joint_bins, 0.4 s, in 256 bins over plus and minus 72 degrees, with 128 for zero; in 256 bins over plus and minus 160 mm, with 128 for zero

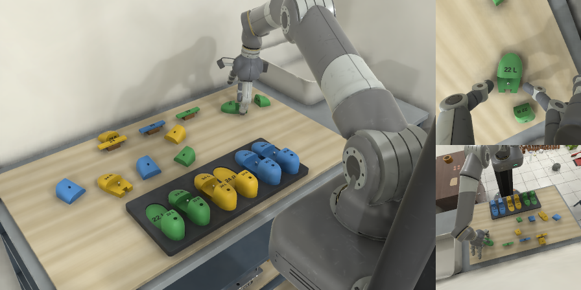R joints 26 67 -3 50 -11 73 -15, 731 -321 45, 5 7 -100, 80 -59 0, 60, tips 0 -43 176, 30 124 157, 0 41 178, -30 124 157. Torso joints 769. Base. Camera -168 576 781, 60 -54 -59, -64 -76 3

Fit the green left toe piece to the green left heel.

128 129 128 128 128 127 128 100 128 128 128 128 128 128 128 128 128 128 128 128 128 128 128 128
